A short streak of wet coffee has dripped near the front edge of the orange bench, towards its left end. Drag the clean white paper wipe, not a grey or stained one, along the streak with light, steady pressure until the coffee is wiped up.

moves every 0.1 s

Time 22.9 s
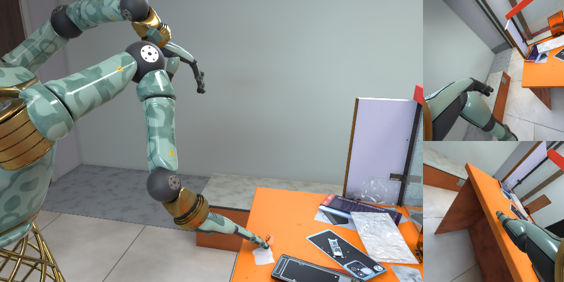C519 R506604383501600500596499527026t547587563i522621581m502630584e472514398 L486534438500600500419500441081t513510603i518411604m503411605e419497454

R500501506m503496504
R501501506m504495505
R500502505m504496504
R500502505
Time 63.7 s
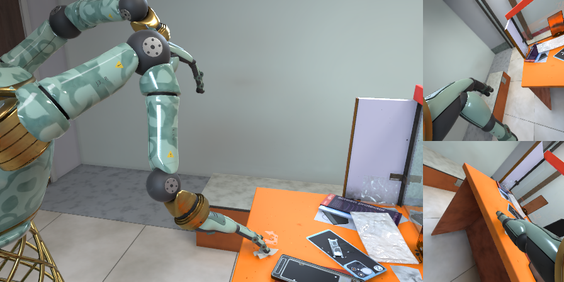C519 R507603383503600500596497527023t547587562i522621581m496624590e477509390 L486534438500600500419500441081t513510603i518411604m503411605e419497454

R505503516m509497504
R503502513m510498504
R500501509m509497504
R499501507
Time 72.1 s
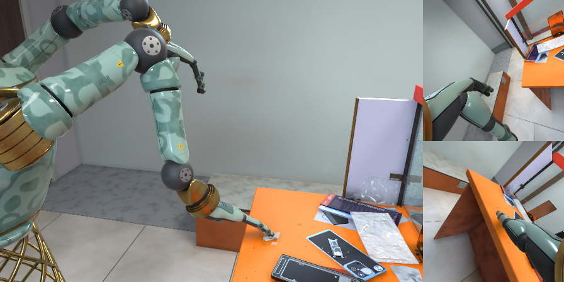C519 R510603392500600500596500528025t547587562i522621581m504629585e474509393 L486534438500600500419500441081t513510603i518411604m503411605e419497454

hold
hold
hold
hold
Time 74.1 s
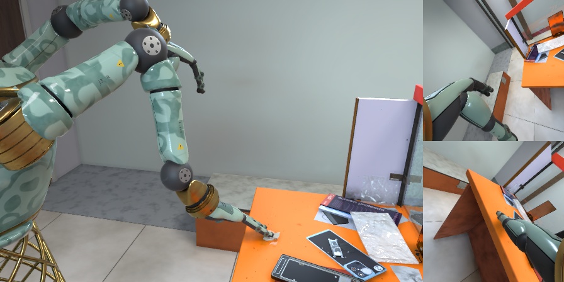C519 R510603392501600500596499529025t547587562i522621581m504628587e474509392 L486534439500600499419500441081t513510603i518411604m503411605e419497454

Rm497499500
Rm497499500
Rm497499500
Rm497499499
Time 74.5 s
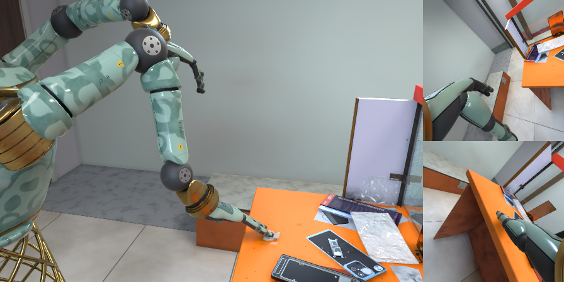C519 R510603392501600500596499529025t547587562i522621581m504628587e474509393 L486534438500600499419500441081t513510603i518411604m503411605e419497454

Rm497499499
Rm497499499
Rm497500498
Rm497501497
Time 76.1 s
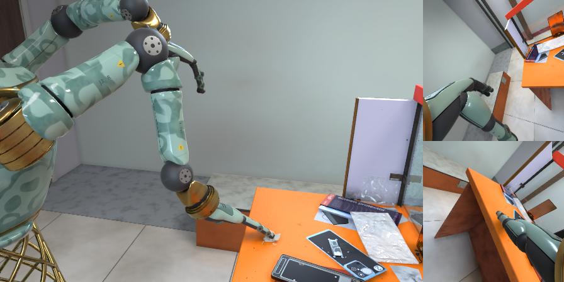C519 R510603391500600500596500528026t547587562i522621581m503630584e475508392 L486534438500600500419500441081t513510603i518411604m503411605e419497454

hold
Rm501498502
R498500499m501498503
hold
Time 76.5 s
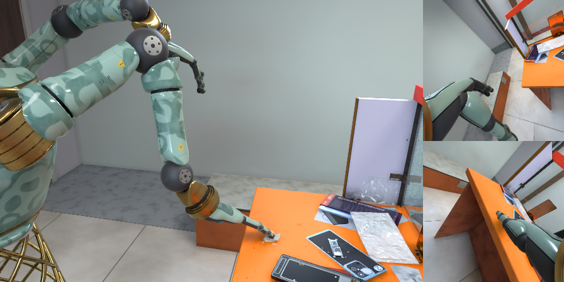C519 R510603391500600500596500528025t547587562i522621581m504630584e475508392 L486534438500600500419500441081t513510603i518411604m503411605e419497454

hold
Rm500497503
Rm500497503
hold
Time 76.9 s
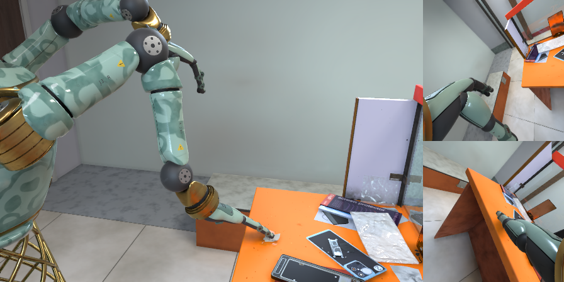C519 R510603391500600500596500528025t547587562i522621581m504629585e475508392 L486534438500600500419500441081t513510603i518411604m503411605e419497454

hold
R498500499m500497504
hold
hold
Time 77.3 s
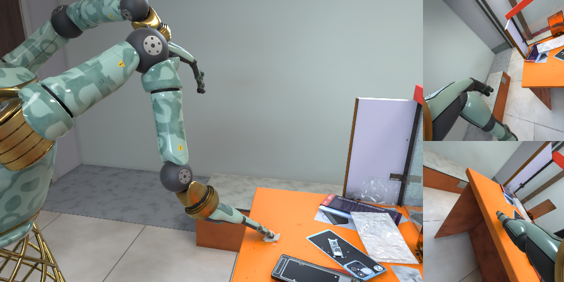C519 R510603391500600500596500528025t547587562i522621581m504630585e475508392 L486534438500600500419500441081t513510603i518411604m503411605e419497454

hold
Rm499496504
hold
hold
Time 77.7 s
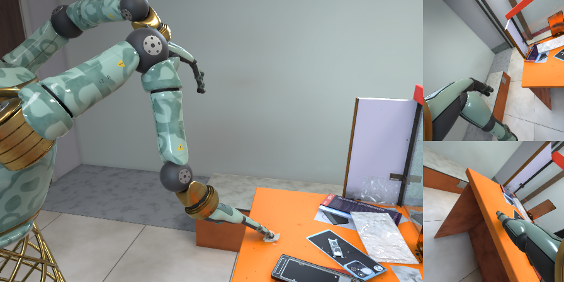C519 R510603391500600500596500528025t547587562i522621581m504629585e475508392 L486534438500600500419500441081t513510603i518411604m503411605e419497454

hold
R498501499
Rm499496504
hold
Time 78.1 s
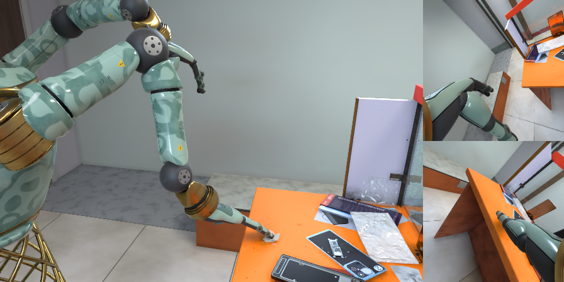C519 R510603390500600500596500528025t547587562i522621581m504629585e475508392 L486534438500600500419500441081t513510603i518411604m503411605e419497454

R499500499m498496504
hold
hold
hold
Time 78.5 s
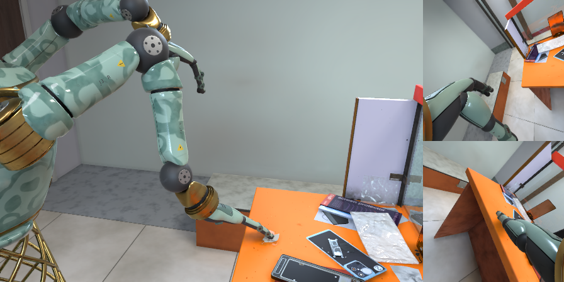C519 R510603390500600500596500528025t547587562i522621581m504629586e475508392 L486534438500600500419500441081t513510603i518411604m503411605e419497454

hold
hold
R498501499
hold
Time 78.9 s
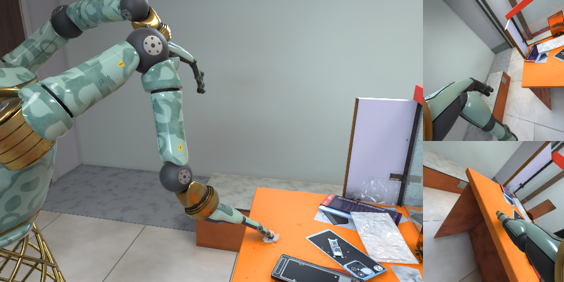C519 R510603390500600500596500528025t547587562i522621581m504629585e475508392 L486534438500600500419500441081t513510603i518411604m503411605e419497454

Rm498496504
hold
Rm498496505
hold
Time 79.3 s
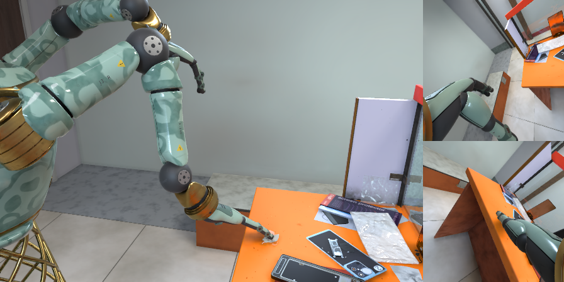C519 R510603390500600500596500528025t547587562i522621581m504629585e475508392 L486534438500600500419500441081t513510603i518411604m503411605e419497454

hold
R499501499
Rm498497504
R499502498
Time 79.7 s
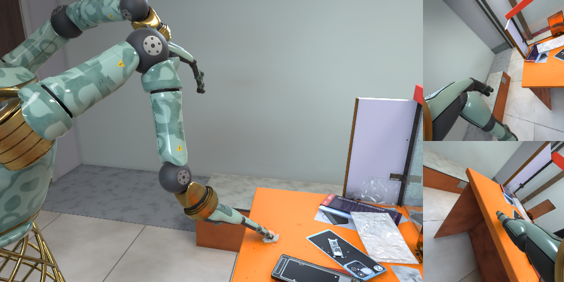C519 R510603390501600500596499529025t547587562i522621581m504629586e475509392 L486534438500600500419500441081t513510603i518411604m503411605e419497454

R498501497m497496504
R498501496m497493507
R498501495m497494506
R496501493m497496504
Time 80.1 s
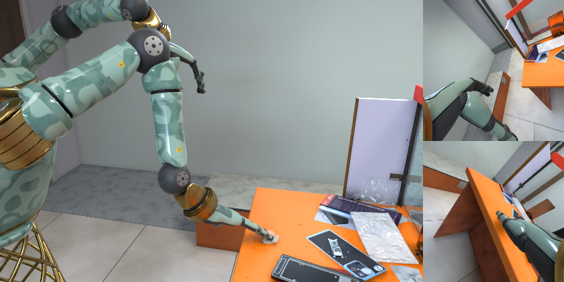C519 R509603389501600500596499529025t547587562i522621581m504629586e476509391 L486534439500600499419500441081t513510603i518411604m503411605e419497454

R495501493m497497503
R495501492
R495501492
R494501491
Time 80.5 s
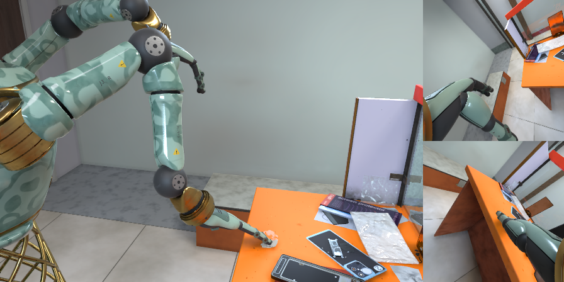C519 R508603386501600500596499529025t547587562i522621581m503629585e477509390 L486534438500600500419500441081t513510603i518411604m503411605e419497454

R493501489m499496504
R492501488m499496504
R492501487
R492501487
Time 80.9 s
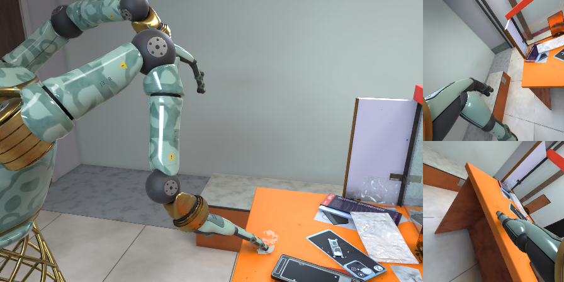C519 R505603381501600500596499528025t547587562i522621581m503629585e478509387 L486534438500600500419500441081t513510603i518411604m503411605e419497454

R492501488m499496504
R493501489
R494501491
R495501494m499496505
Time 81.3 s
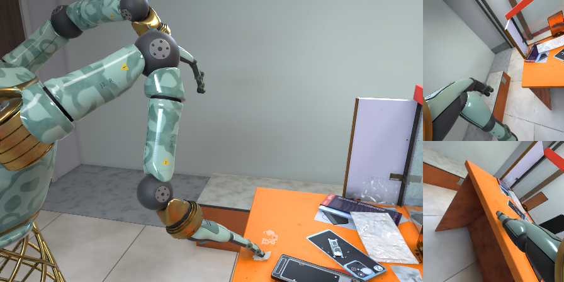C519 R503603376501600500596499529025t547587562i522621581m503629585e480510385 L486534438500600500419500441081t513510603i518411604m503411605e419497454

R497501496m499495505
R498501497m499495505
hold
Rm498495505
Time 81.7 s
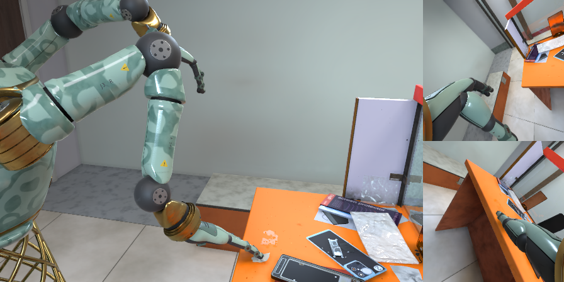C519 R502603375501600500596499529025t547587562i522621581m504629585e481510384 L486534438500600500419500441081t513510603i518411604m503411605e419497454

Rm498495506
Rm498494506
R499500499
R499498499m498495506
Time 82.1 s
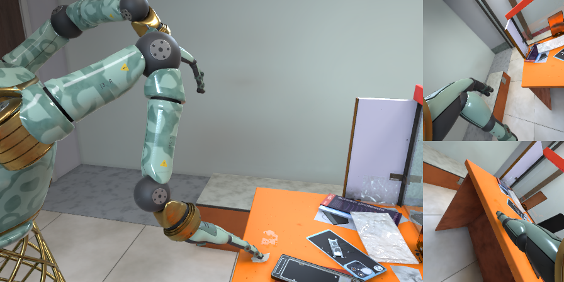C519 R503603375501600500596499529025t547587562i522621581m504628586e481510384 L486534438500600500419500441081t513510603i518411604m503411605e419497454

R499494500500501500500m498495506
R499490500500500499500m498496504
R502484501501500497500m499500500
R506479503502500495500m501504496
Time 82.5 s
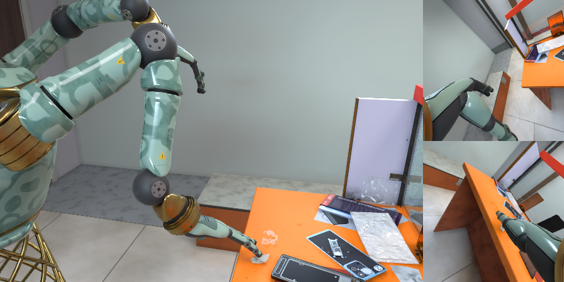C519 R503599375503600501596497528023t547587562i522621581m502624591e479505383 L486534438500600500419500441081t513510603i518411604m503411605e419497454

R509475504502500493500m502505495
R513472504502500492500
R514472504502500492500
R513476504502500493500
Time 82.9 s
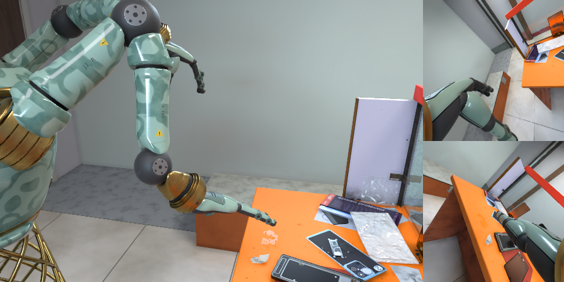C519 R509587377513599504595486528025t547587562i522621581m504629586e473497382 L486534438500600500419500441081t513510603i518411604m503411605e419497454

R510481503502500494500
R506488502501500496500
R503493501501500497500
hold
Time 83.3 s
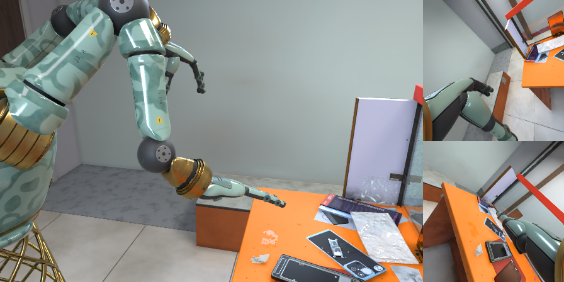C519 R513581378520598506594479528025t547587562i522621581m504629586e470493380 L486534438500600500419500441081t513510603i518411604m503411605e419497454

hold
hold
hold
hold
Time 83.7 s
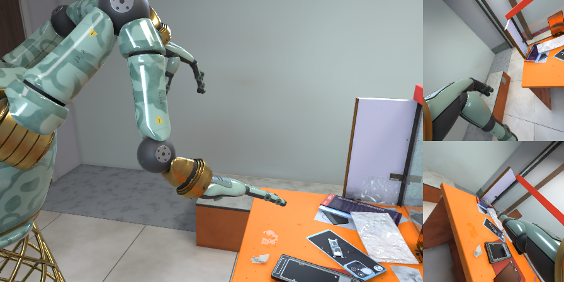C519 R513581378520598506594479528025t547587562i522621581m504629586e470493380 L486534438500600500419500441081t513510603i518411604m503411605e419497454

hold
hold
hold
hold
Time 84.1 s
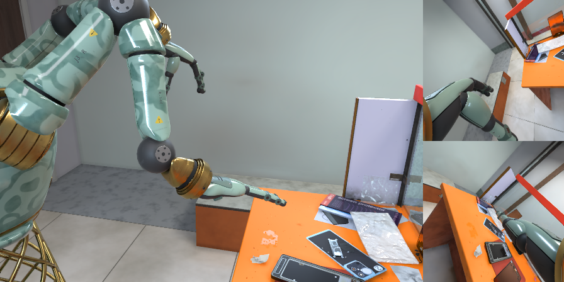C519 R513581378520598506594479528025t547587562i522621581m504629586e470494380 L486534438500600500419500441081t513510603i518411604m503411605e419497454

hold
hold
hold
hold
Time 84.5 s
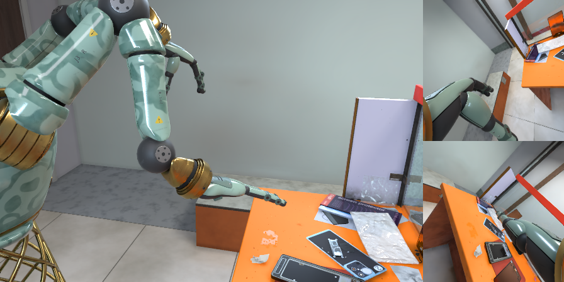C519 R513581378520598506594479528025t547587562i522621581m504629586e470494380 L486534438500600500419500441081t513510603i518411604m503411605e419497454

hold
hold
hold
hold
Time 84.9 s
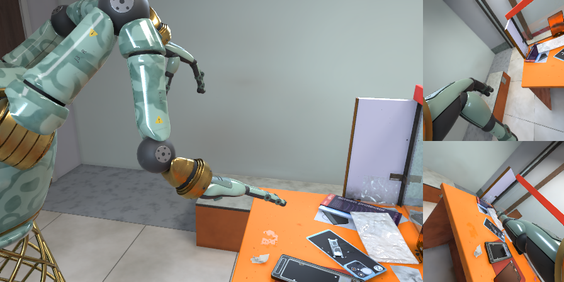C519 R513581378520598506594479528025t547587562i522621581m504629586e470494380 L486534438500600500419500441081t513510603i518411604m503411605e419497454

done
